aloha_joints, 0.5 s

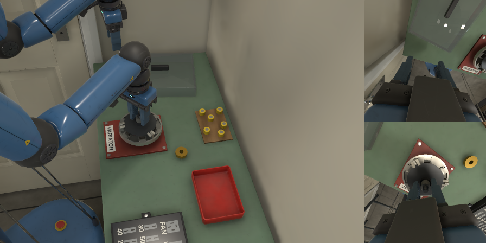R joints -37 15 81 0 -96 0, 435 56 90, 0 1 -100, 61 -80 -1, 30. L joints 18 4 109 0 -112 -18, 430 330 162, 0 0 -100, 0 -100 0, 60. Torso joints 845. Base. Camera 295 -640 908, 24 60 -76, 94 -33 3
[0.316, 0.064, 1.896, 0.000, -1.960, -0.316, 0.64, -0.650, 0.255, 1.420, 0.006, -1.674, -0.001, 0.31, 0.845, 0.000, 0.000, 0.000]

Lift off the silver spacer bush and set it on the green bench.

[0.316, 0.064, 1.896, 0.000, -1.960, -0.316, 0.64, -0.649, 0.254, 1.448, 0.006, -1.701, -0.002, 0.00, 0.845, 0.000, 0.000, 0.000]
